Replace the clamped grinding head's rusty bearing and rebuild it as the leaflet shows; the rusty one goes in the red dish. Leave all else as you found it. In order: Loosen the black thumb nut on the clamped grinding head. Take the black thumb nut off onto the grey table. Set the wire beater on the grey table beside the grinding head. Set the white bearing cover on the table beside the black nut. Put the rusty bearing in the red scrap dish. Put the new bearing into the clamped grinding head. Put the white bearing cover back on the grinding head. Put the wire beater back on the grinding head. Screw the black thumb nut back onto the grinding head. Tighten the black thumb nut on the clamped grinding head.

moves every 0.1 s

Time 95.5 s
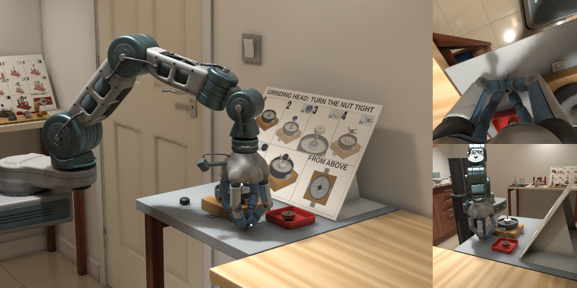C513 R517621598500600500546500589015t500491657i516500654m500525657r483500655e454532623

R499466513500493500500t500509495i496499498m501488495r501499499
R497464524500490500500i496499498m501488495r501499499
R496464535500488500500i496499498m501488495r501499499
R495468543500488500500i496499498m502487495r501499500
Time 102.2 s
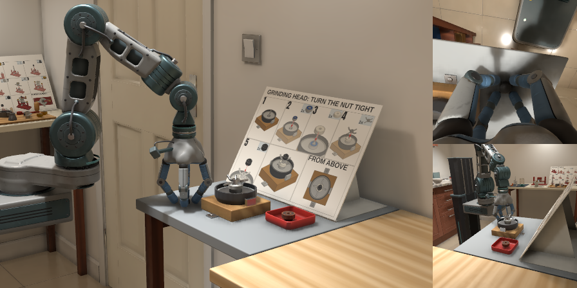C513 R481625644500600500500500600032t500475657i525500657m500525657r475500657e424516642

Rt500505500i495500500m500496500r505500500
Rt500505500i495500500m500495500r505500500
Rt500505500
Rt500503500i501500500m500501500r499500500
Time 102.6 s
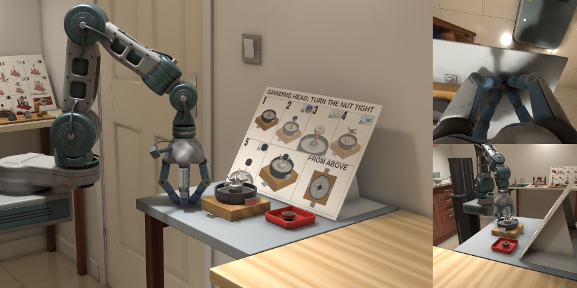C513 R481625644500600500500500600023t500480658i521500658m500522658r479500658e424516642

Rt500505497i492500496m500492496r508500496
Rt500510494i483500491m500483491r517500491
Rt500514492i477500487m500476487r523500487
Ri478500488m500478488r522500488
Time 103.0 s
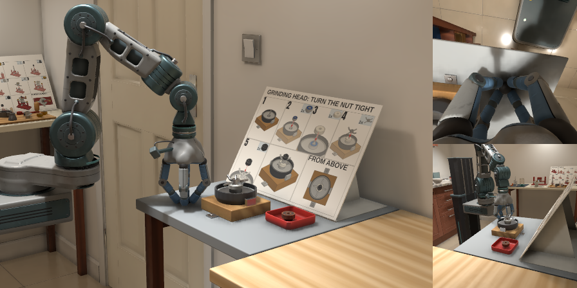C513 R481625644500600500500500600020t500482656i520500657m500521657r480500657e424516642

Rr521500489
Ri479500489
Rt500512494
hold
R500498500
R499490500499499500500
R500480500499498500500
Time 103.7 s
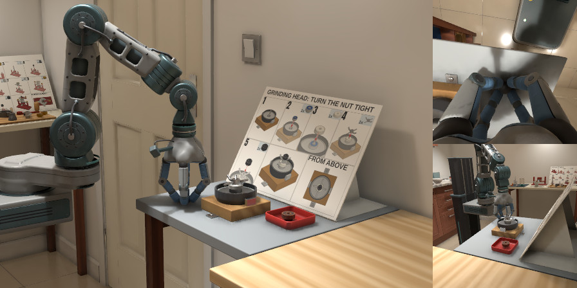C513 R481623644500600500499500600020t500482656i519500656m500521657r481500656e422515642

R502475500500492500500
R504475499500485500500
R507476497500481500500
R510477495500480500500
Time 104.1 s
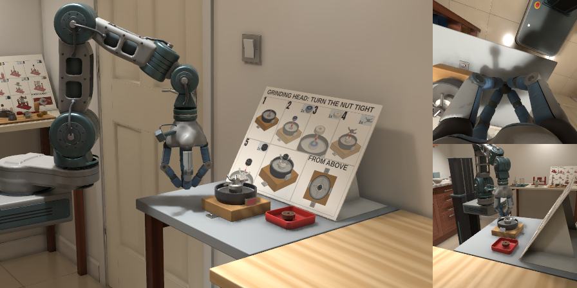C513 R482613644500600499481501598020t500482656i519500656m500521657r481500656e418515641

R514479495500480500500
R516481494500481500500
R518483493500481500500
R519484492500481500500
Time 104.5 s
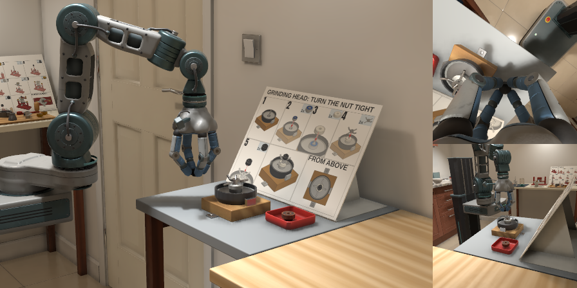C513 R489604641500600500454500589020t500482656i519500656m500521657r481500656e420515640

R520486492500481500500
R521488492500481500500
R521489492500481500500
R522490491500481500500
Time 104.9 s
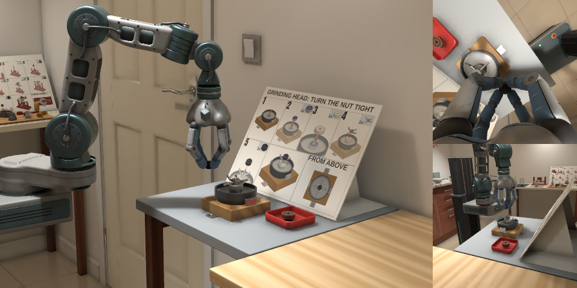C513 R498599638500600500431500573020t500482656i519500656m500521657r481500656e427517638

R523493490500481500500
R524495490500481500500
R524498491500481500500
R522502491500481499500
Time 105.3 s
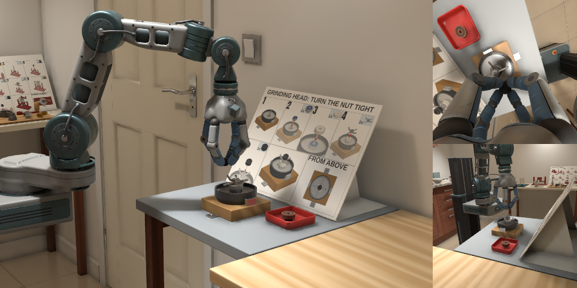C513 R508596634499600500414499551020t500482656i519500656m500521657r481500656e437520637

R517508493500483499500
R512511495500486499500i479501489m500478488r521501489
R506508498499492499500i479501489r521501489
R502503500499497500500i479501489r521501489
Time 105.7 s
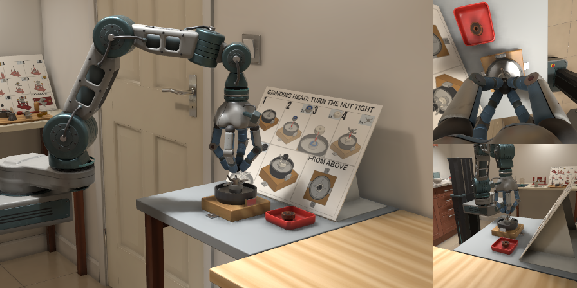C513 R513600632500600500405500532020t500482656i519500657m500520657r481500656e442522636

Ri479501489r521501489
R500500500i479501489r521501489
Ri479502489r521502489
R500501500i479502489r521502489
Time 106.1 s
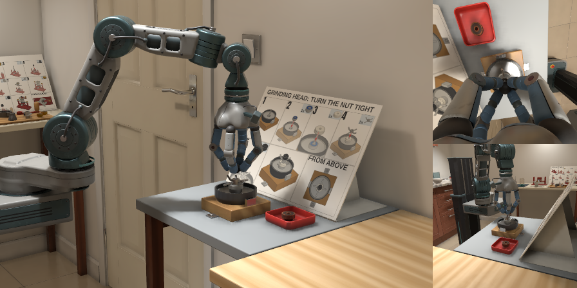C513 R513600632500600499405500532020t500482656i519500657m500520657r481500656e442522636

R500503500i479502489r521502489
R500505500i479502489r521502489
R500506500i479502489r521502489
R500506500i479502489r521502489
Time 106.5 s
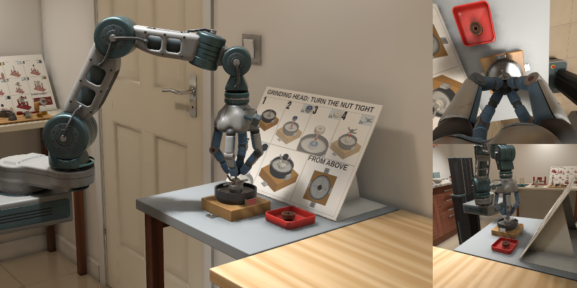C513 R513602632500600499405500532020t500482656i519500657m500520657r481500657e443523636

R499506500i479502489r521502489
R499504500i479502489r521502489
R500502500i479502489r521502489
Ri479502489r521502489
Ri479502489r521502489
Ri479502489r521502489
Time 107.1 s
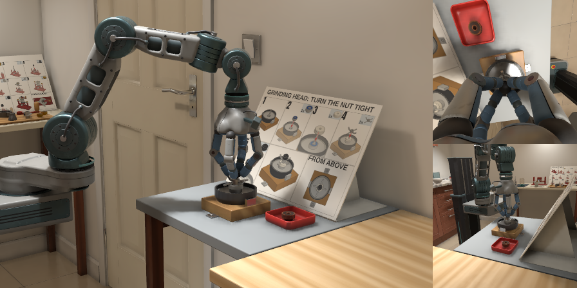C513 R513603632500600499405500532020t500482656i519500657m500520657r481500657e443523636

R499501500500504500500i479502489r521502489
R499501500500522500500i479502489r521502489
R499501500501543500500i479502489r521502489
R499501500500554500500i479502489r521502489
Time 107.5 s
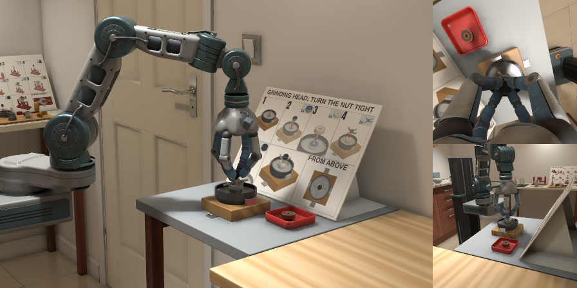C513 R513603632500600500419500559020t500482656i519500657m500520657r481500657e443522636

R499501500500556500500i479502489r521502489
R499501500500556500500i479502489r521502489
R499501500500557500500i479502489r521502489
R499501500500557500500i479502489r521502489
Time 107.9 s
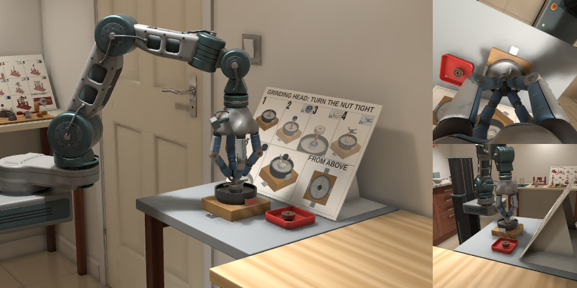C513 R513603632500600500487500599020t500482656i519500657m500520657r481500657e443522639

R500501500500556500500i479502489r521502489
R500501500500556500500i479502489r521502489e501500504
R500501500500556500500i479502489r521502489
R500501500500556500500i479502489r521502489
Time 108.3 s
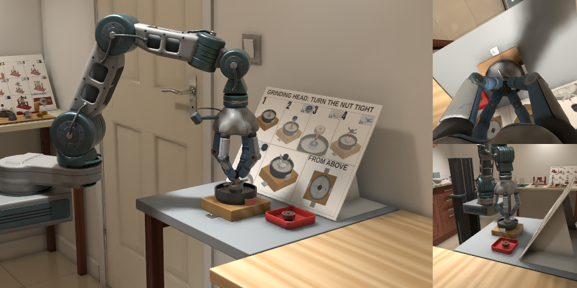C513 R513603632501600500563500578020t500482656i519500657m500520657r481500657e443521641

R500501500500556500500i479502489r521502489
R500501500500556500500i479502489r521502489
R500501500500557500500i479502489r521502489
R500501500501557500500i479502489r521502489
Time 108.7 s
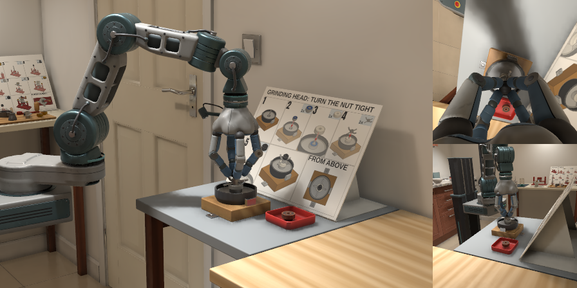C513 R513603632500600500600500508020t500482656i519500657m500520657r481500657e443521645

R500501500501556500500i479502489r521502489
R500501500500556500500i479502489r521502489
R500501500500556500500i479503489r521503489
R500501500500556500500i479503489r521503489
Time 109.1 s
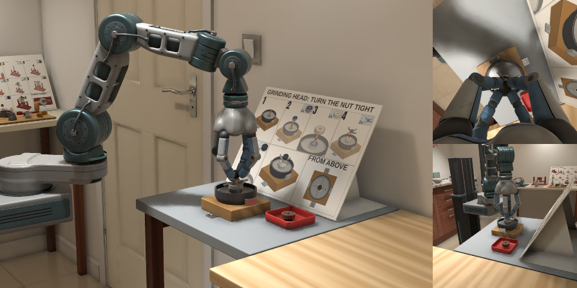C513 R513603632501600500575500434020t500482656i519500657m500520657r481500657e444521648

R500501500500556500500i479503489r521503489
R501501500500556500500i479503489r521503489
R500501500500557500500i479503489r521503489
R500501500500557500500i479503489r521503489
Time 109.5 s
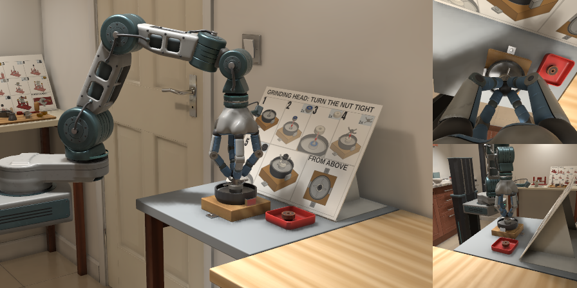C513 R513604632500600500503500400020t500482656i519500657m500520657r481500657e445522651

R500501499500556500500i479503489r521503489
R500501499500556500500i479503489r521503489
R500501499500556500500i479503489r521503489
R500501499500556500500i479503489r521503489
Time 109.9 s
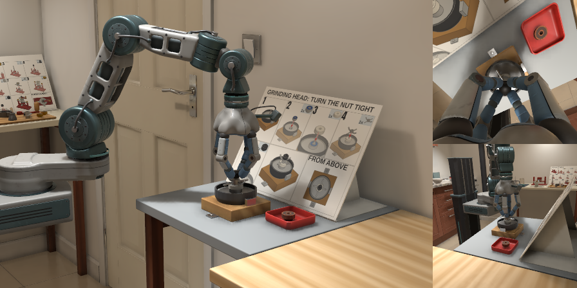C513 R513604632500600500430500429020t500482656i519500657m500520657r481500657e446523654

R500501500500556500500i479503489r521503489
R500501499500556500500i479503489r521503489
R500501499500552500500i479503489r521503489
R500501500500534500500i479503489r521503489
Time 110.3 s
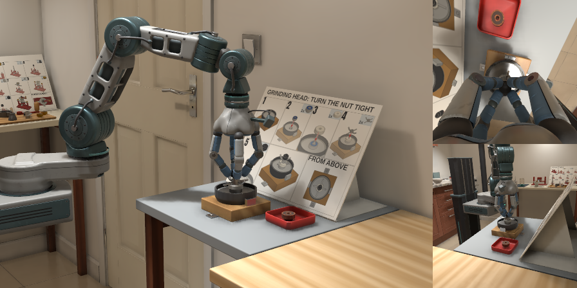C513 R513604632500600500400500500020t500482656i519500657m500520657r481500657e447524656

Ri479503489r521503489
Rt500511494i479503488r521503488
Ri479503488r521503488
Ri479503489r521503489
Rt500506498i489502495m500488495r511502495
R500499500t500500501i500500501m500501500r500500501
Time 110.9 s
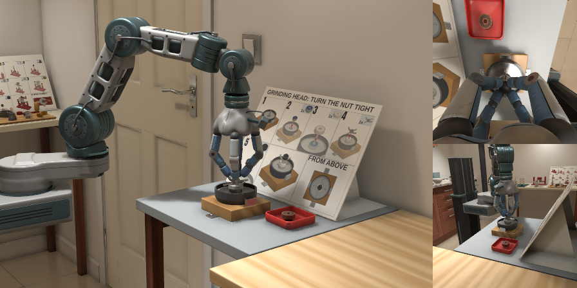C513 R513604632500600500401500511021t500481657i520500657m500521657r480500657e447524656

Rt500498500i502500500m500502500r498500500
R500498500t500496500i504500500m500504500r496500500
R499498500500488500500t500496499m500503499r496500499
R499498500500467500500i503500499
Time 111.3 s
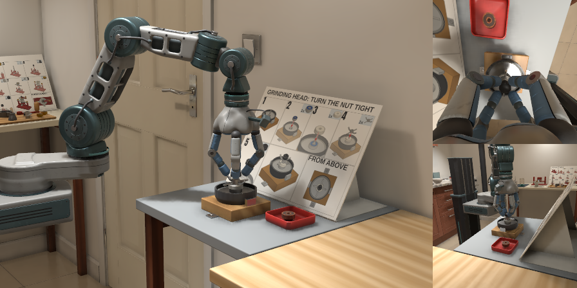C513 R513603632500600500400500505028t500477657i523500657m500524657r477500657e446524656

R499500500500451500500t500498500i502500500m500501500r498500500
R500500500500445500500t500498501i502500501m500501501r498500501
R500500500500444500500t500498501i502500501m500501501e497497491
R500500500500444500500
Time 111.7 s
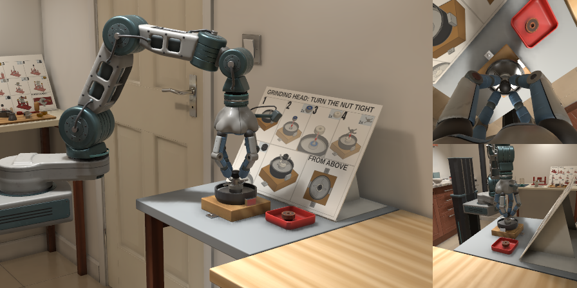C513 R513603632500600500431500428032t500475657i526500658m500526657r474500658e446523654

R500500499500444500500t500499500i501500500m500501500r499500500
R500499500500444500500t500499500
R500500500500445500500
R500500500500445500500
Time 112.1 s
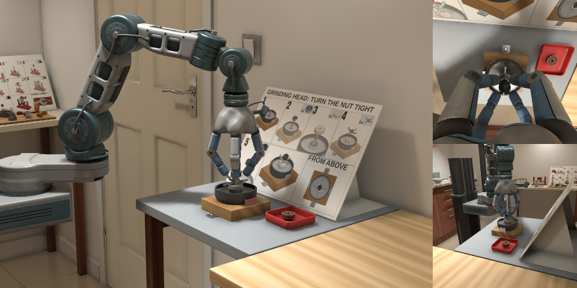C513 R513603632500600499504499400034t500474657i526500658m500526657r474500657e445522651

R500500501500444500500
R500500501500444501500
R500500499500445501500
R500500499500445500500
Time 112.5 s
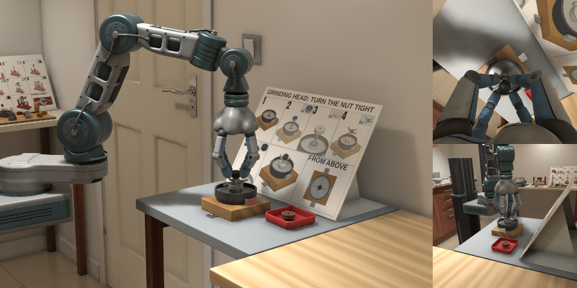C513 R513603632500600499575500434034t500474657i526500658m500526657r474500657e444522648

R500500500501444500500
R500500501500444500500
R500500500500445500500
R500499500500445500500
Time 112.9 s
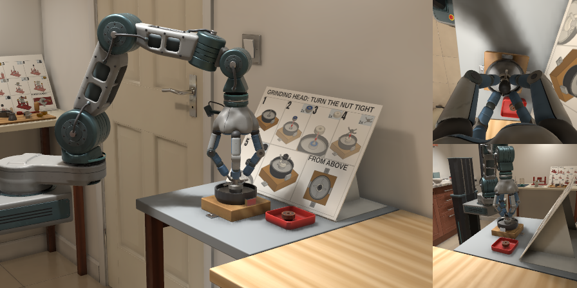C513 R513603632500600500600500508034t500474657i526500658m500526657r474500657e444521645

R500500499500444500500
R500501500500444500500
R500501500500445500500
R500501500499445500500
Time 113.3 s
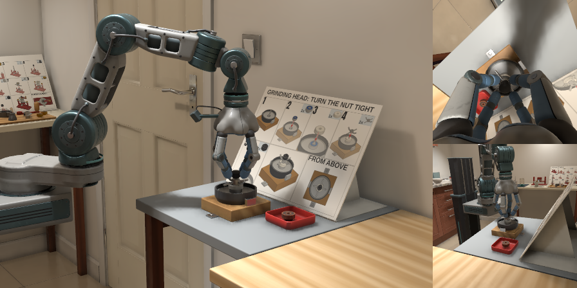C513 R513603632500600500570500571034t500474657i526500658m500526657r474500657e443521642

R500501500499444500500
R500500501500444500500
R500500500500457500500
R500500500500478500500
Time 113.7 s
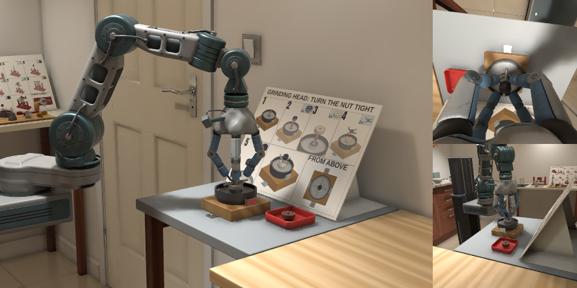C513 R513603632500600500499500600034t500474657i526500658m500526657r474500657e443522640

hold
hold
hold
Rt500505500i495500500m500496500r505500500
hold
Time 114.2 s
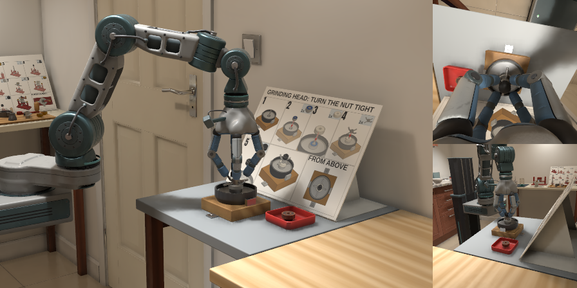C513 R513603632500600500497500600034t500474657i526500658m500526657r474500657e443522640

Rt500505500i495500500m500496500r505500500
Rt500505500i495500500m500496500r505500500
Rt500501500i495500500m500496500r505500500
Ri499500500m500496501r501500500
Rt500504499i495500498m500497499r505500498
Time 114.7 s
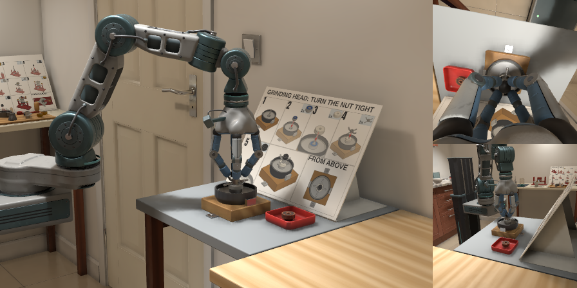C513 R513603632500600500498500600024t500478658i521500659m500521658r479500658e443522640

Rt500510496i486500493m500489494r513500493
Rt500515493i478500488m500481489r521500489
Rt500516492i476500487m500479488r523500487
R500500500500512500500
R500500500500533500500
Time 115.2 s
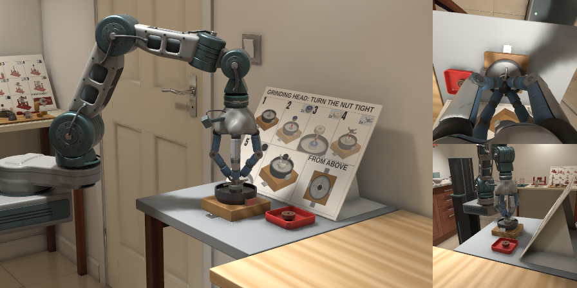C513 R513603632500600500504500600020t500481657i520500657m500520657r481500657e443522640

R500500500500549500500e500499503
R500500500500555500500
R500500500500556500500
R500499500500556500500
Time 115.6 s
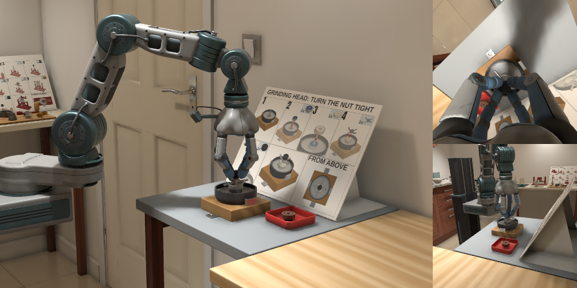C513 R513603632500600500578500563020t500481657i519500657m500520657r481500657e443521642

R500500500500556500500
R500500500500556500500
R500500500500556500500
R500500500500555500500
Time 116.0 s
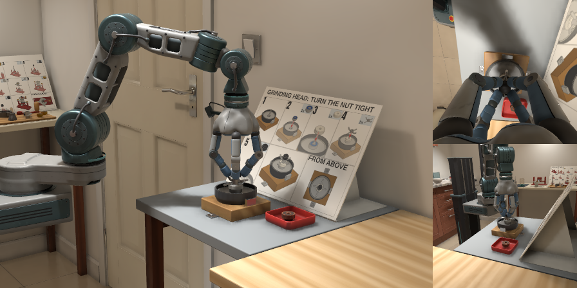C513 R513604632500600500599500487020t500481657i519500657m500520657r481500657e444521645

R500499500500555500500
R500500500500556499500
R500500500500556499500
R500499500500556500500
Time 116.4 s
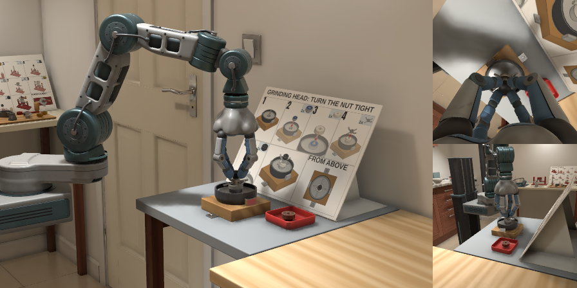C513 R513604632500600500559500419020t500481657i519500657m500520657r481500657e444521649

R500500500500556500500
R500500500500556500500
R500500500500555500500
R500500500500555500500
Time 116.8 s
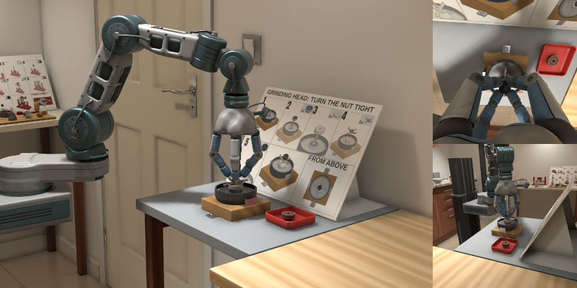C513 R513604632500600500483500401020t500481657i519500657m500520657r481500657e445522652

R500499500500556500500
R500499500500556500500
R500500500500556500500
R500500500500555500500
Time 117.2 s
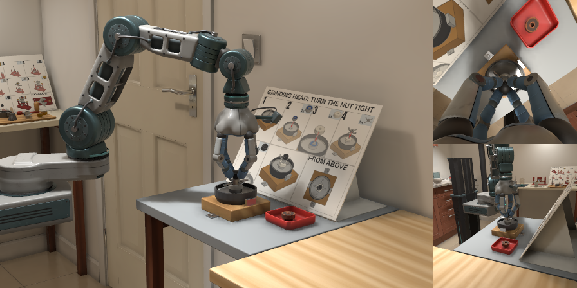C513 R513604632500600500417500445020t500481657i519500657m500520657r481500657e446523654

R500500500500555500500
R500500500499556500500
R500499500499544500500
R500499500500522500500
